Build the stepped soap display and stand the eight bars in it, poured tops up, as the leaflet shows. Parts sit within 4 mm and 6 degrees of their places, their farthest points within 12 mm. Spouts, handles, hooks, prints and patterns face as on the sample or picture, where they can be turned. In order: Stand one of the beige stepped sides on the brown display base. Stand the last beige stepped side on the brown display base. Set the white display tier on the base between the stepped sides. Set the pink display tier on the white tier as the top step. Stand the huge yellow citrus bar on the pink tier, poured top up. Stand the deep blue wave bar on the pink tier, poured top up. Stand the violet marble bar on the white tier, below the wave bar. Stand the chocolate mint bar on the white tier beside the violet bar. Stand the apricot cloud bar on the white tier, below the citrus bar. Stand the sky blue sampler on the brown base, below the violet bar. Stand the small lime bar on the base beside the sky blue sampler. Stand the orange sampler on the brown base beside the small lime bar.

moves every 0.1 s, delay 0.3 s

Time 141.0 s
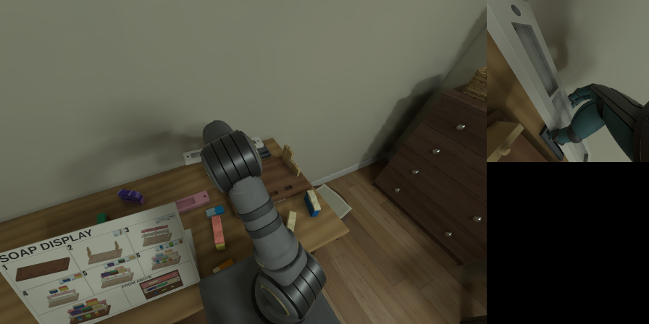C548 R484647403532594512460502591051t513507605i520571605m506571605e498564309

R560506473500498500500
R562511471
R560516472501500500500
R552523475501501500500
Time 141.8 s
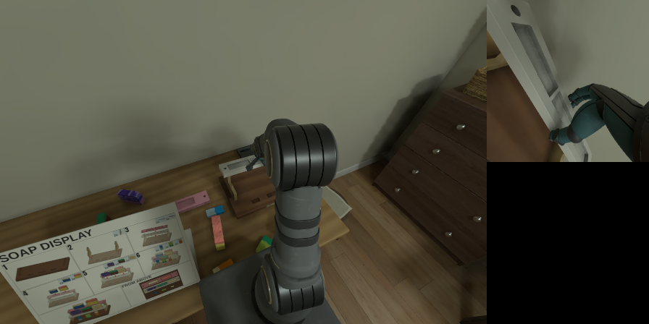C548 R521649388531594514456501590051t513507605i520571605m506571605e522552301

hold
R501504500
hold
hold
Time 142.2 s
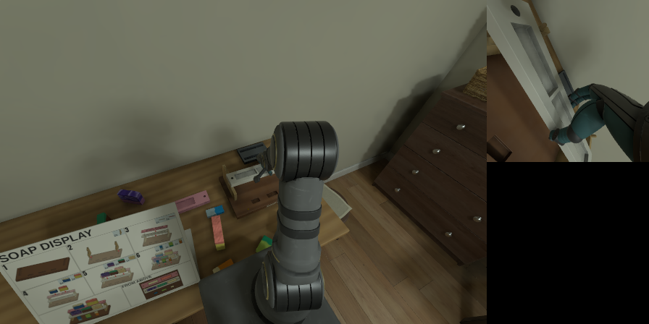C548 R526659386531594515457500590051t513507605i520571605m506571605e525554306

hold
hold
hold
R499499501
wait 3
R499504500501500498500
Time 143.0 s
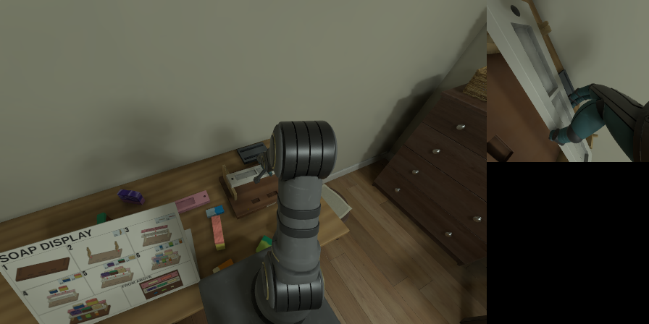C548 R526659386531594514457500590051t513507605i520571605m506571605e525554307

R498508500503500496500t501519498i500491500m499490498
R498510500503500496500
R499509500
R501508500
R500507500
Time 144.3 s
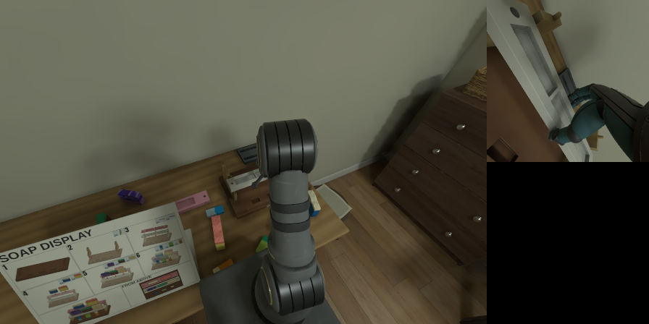C548 R525665386534592517457499590051t513507605i520571605m505571605e520557311

R499504500
R499504499
R499503499500500499500
hold
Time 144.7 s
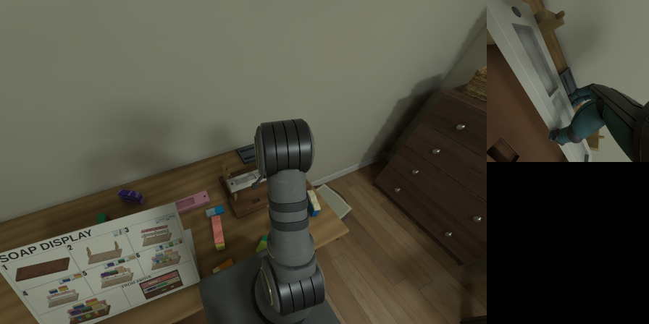C548 R525667386536592518457499590051t513507605i520571605m505571605e518558312

hold
hold
R497501499
R496501499
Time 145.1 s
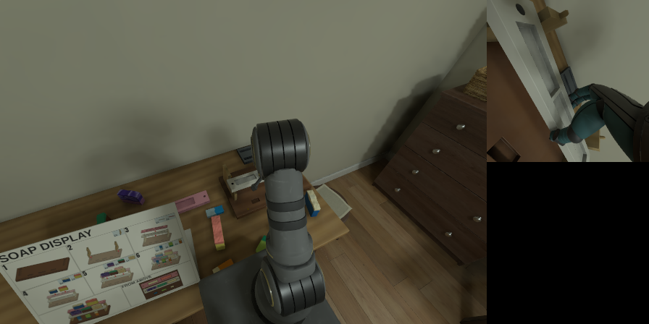C548 R525667386536591518457499590051t512507605i520571605m505571605e517558312

hold
hold
Rt504519498
hold
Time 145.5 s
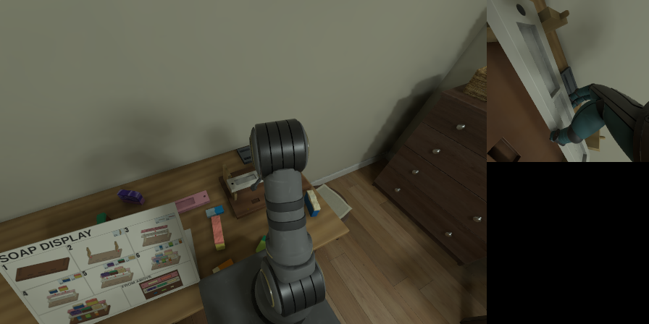C548 R525667386537591518458499591051t511507605i520571605m504571605e517558312

hold
R497500499
R496500498
Rt505520498i499490499
hold
R496501499
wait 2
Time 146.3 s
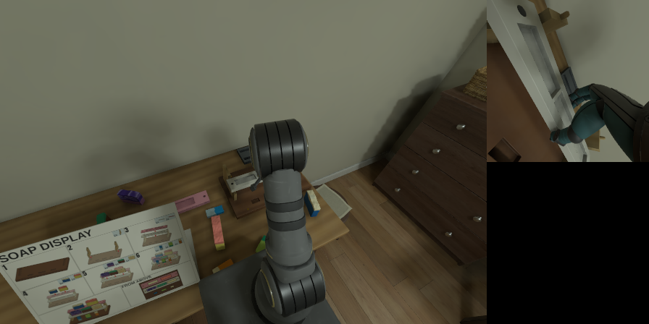C548 R525667386537591518457499590051t511507605i519571605m504571605e516558312

hold
hold
hold
R501499501
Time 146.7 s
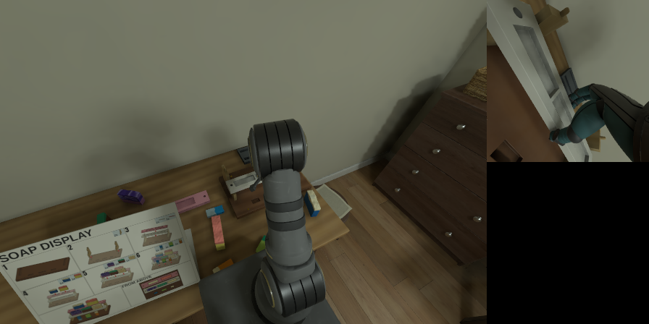C548 R524668386537591518457499590051t512507605i520570605m505570605e516558312

R502499501
hold
hold
hold
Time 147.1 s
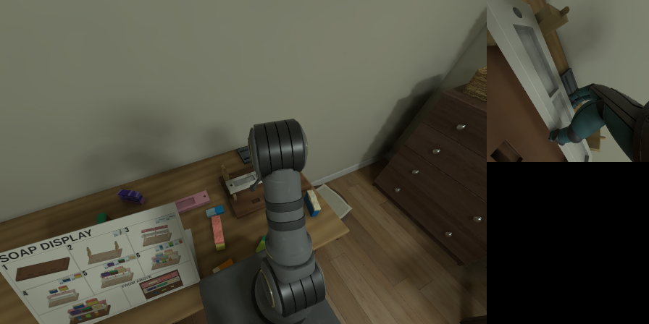C548 R524668386537591518457500590051t513507605i520570605m505570605e516558312

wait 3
R501501501
hold
R501502500
R500502500t502515499i499493500m500493499
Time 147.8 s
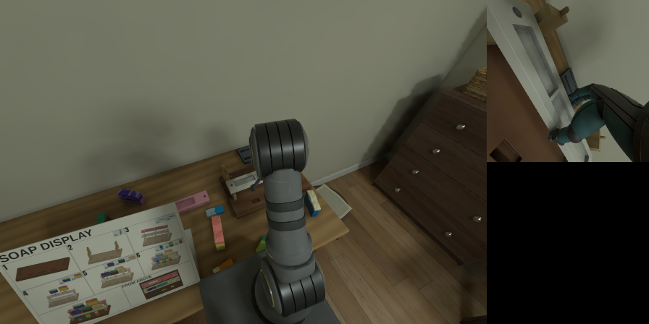C548 R525668386537591518457500590051t513507605i520570605m505570605e517558312

Rt501505500i500498500m500498500
Rt500499500i500501500m500501500
Rt500499500i500501500m500501500
Rt500498500i500502500m500502500
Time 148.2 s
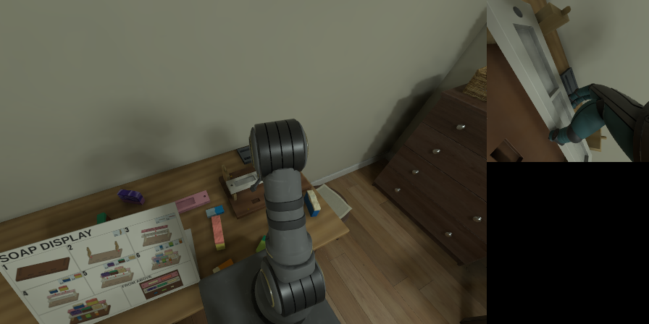C548 R525668386537591518457500590052t513507605i520571605m505571605e517559313

Rt500498500i500502500m500502500
Rt500495500i500505500m500505500
Rt500497500
hold
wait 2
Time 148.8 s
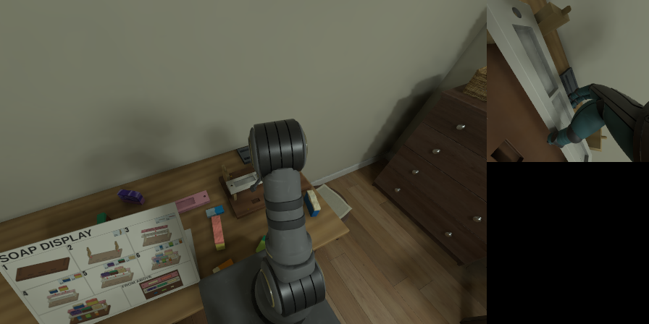C548 R525668386537591518457499590062t513501605i520576605m505576605e516559313

hold
Rt500504500i500495500m500495501
hold
Ri500495500m500495500
Rt500504500i500495500m500495500
Ri500495500m500495500
Rt500499500i500499500m500499500
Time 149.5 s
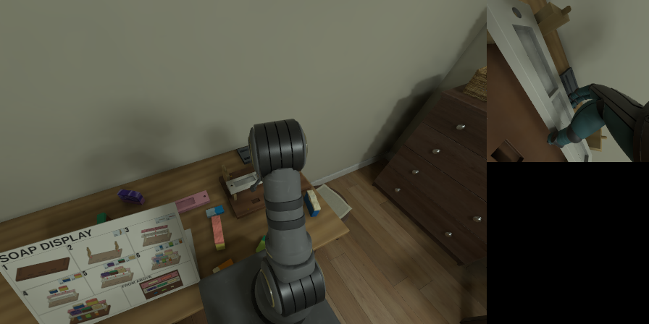C548 R525668386537591518457499590056t513504605i520573605m505573606e516559313

Rt500507500i500497500m500497499
R501500500t501516499i499493500m500493499
Rt501522498i499490499m500490498
Rt501520498
Rt501521497i499488499m500488498
R502500501
hold
R503500501
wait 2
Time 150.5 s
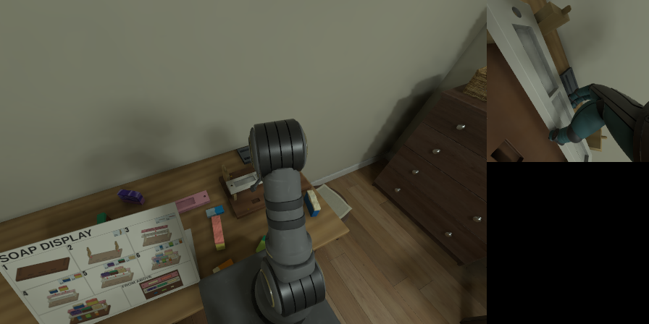C548 R525668386537591518457500590050t513507605i520570605m506570605e517559313

hold
hold
R502499501
R503499502
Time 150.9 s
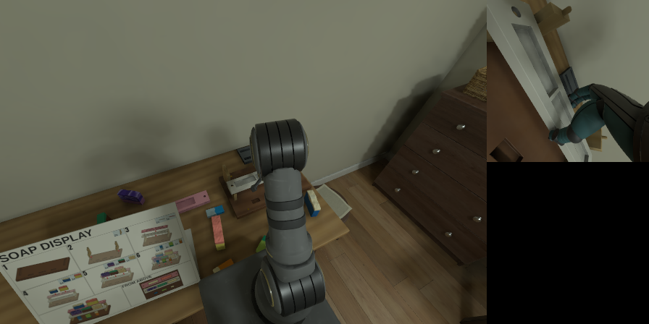C548 R525669386537591518457500590050t513507605i520570605m506570605e517559313

hold
hold
hold
hold
hold
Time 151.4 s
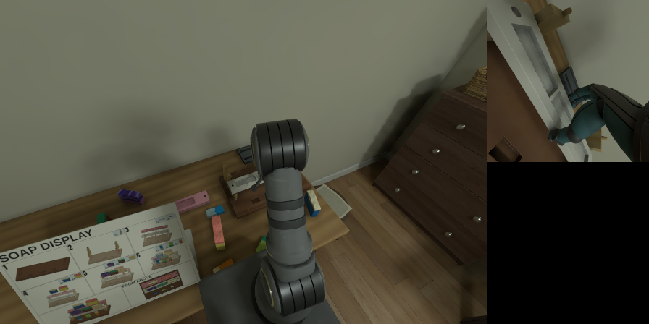C548 R526668386537591518457500590050t513507605i520570605m506570605e518559313

Rt500511500i500494500m500494499
Rt500501500i500500501m500499500
Rt500499500i500501500m500501500
R501500500t500499500i500502500m500502500
Rt500498500m500502500
Rt500498500i500503500m500503500
Rt499496500i499505500m500505500
Rt499497500
Rm499503500
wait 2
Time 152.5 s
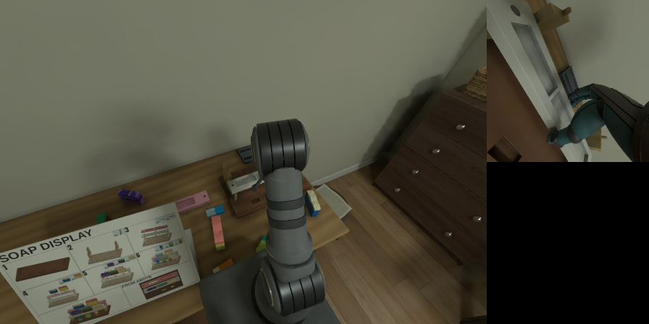C548 R526668386537591518457499590061t513502605i520576606m506576605e517559313

hold
R498490500t500495500i500505500m500505500
R494480499500500502500
R484472498499500506500
R472471497499501511500
R457473497498501516500
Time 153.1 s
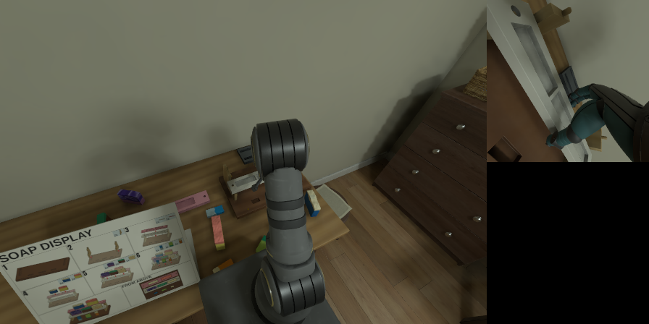C548 R526667386537591518457499590069t513498605i520580606m505580606e518558311

R446474497498501520500
R438477497498501522500
R435479496498500522500
R433484494497499521500
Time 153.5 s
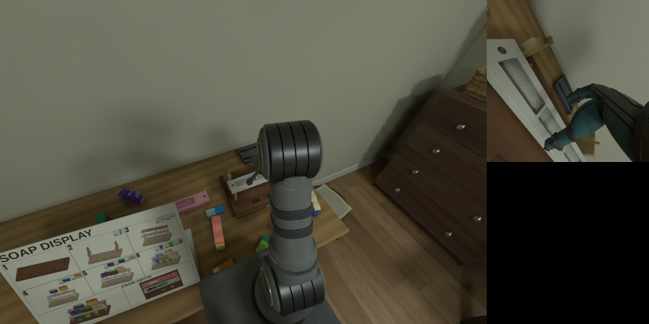C548 R515658385525596516458495591074t513496605i520582606m505582605e521553304

R432488492496499520500
R433496488495498520500
R434504483495497520500
R438514477494496520500
